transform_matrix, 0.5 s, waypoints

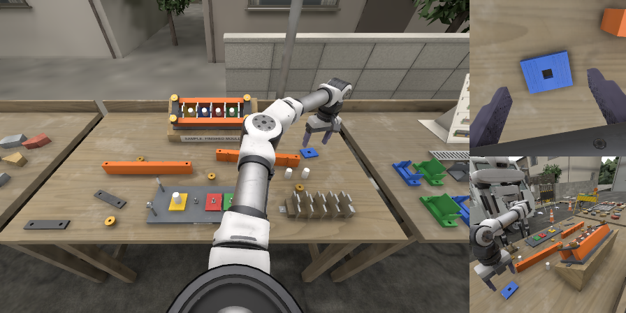R 830 -331 76, 0 2 -100, -22 98 2, 80. Base. Head 0 45. Camera 251 0 573, 71 0 -71, 0 -100 0
matrix: -0.975 -0.221 -0.003 0.830 -0.221 0.975 0.016 -0.331 -0.001 0.016 -1.000 0.076; gripper: 0.080
base: 0.000 0.000 0.000
head: 0.000 0.786

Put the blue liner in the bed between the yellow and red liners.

matrix: -0.977 -0.215 -0.001 0.840 -0.215 0.976 0.015 -0.332 -0.002 0.015 -1.000 0.013
